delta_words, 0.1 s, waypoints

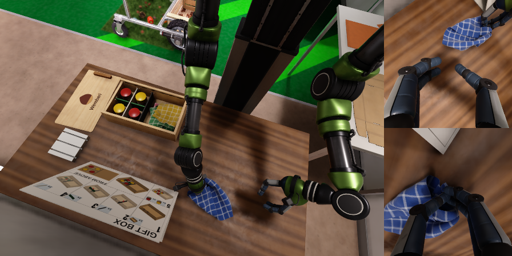R 60 794 88, 1 100 -1, -43 1 90, 0, tips 0 -4 144, 12 1 145, -12 3 146. L 312 656 27, -47 86 -19, -43 -4 90, 26, tips 0 22 146, 12 -21 147, -12 -21 147. Base. Camera 813, 6 91 41, 100 -7 0

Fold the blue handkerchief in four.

R up 9 away 1 tipleft 1t500518490i500487493m500485492 L left 1 tipaway 0 close 1t500499500i500500500m500501500 B500501500
